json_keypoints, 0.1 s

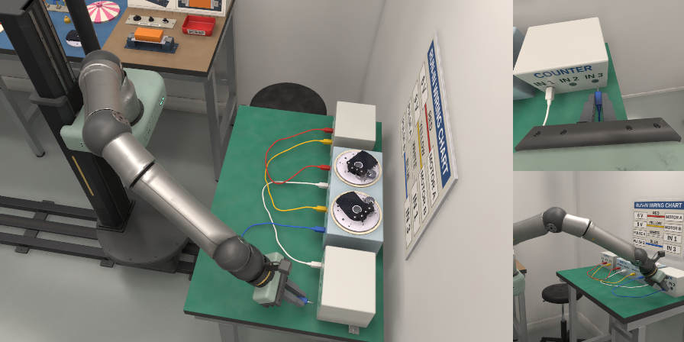R 658 -489 53, 70 -6 -71, -8 -100 0, 12. Camera 616 -885 1042, -9 60 -79, 99 16 0
{"arm": {"points": [573.3, -482.0, 137.8, 659.0, -473.0, 52.8, 656.5, -504.6, 52.8]}}

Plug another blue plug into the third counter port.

{"arm": {"points": [577.9, -487.6, 134.8, 662.7, -478.5, 49.8, 662.5, -498.5, 49.8]}}
